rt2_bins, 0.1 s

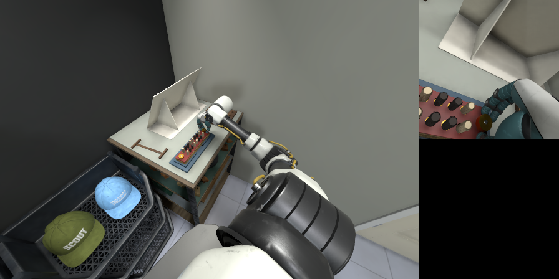R 494 -484 67, 0 -1 -100, 100 -1 0, 23, tips 15 28 124, 24 67 126, 6 64 125, -10 42 56, -22 42 51. Base. Head -46 45. Camera 63 -73 603, 48 -50 -72, -72 -70 1

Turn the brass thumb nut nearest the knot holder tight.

0 128 128 127 128 128 160 190 128 128 128 128 128 128 128 128 128 128 128 128 128 128 128 128 128 128 128 128
